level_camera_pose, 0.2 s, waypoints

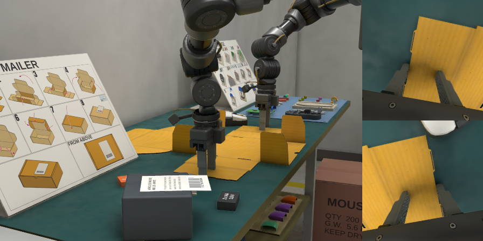R 302 365 1644, -2 100 -6, 42 7 90, 51. L 65 365 1136, 3 100 6, 42 -7 90, 50. Base. Camera 379, 0 20 98, 100 1 0
R576591661498600494542507590051 L516591534503600506542493590050 B500500500

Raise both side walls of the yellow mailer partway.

R574586660494599486542516589050 L517586535507599514542485590050
